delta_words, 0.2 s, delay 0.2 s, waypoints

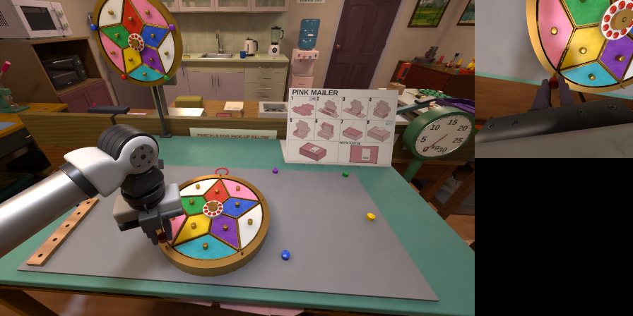R -164 382 250, 0 100 0, 94 0 34, 18. Base. Head 4 35. Camera 1342, 0 57 82, 100 0 0

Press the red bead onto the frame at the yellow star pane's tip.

R down 4 tipaway 0 close 18 B500500500 E496502
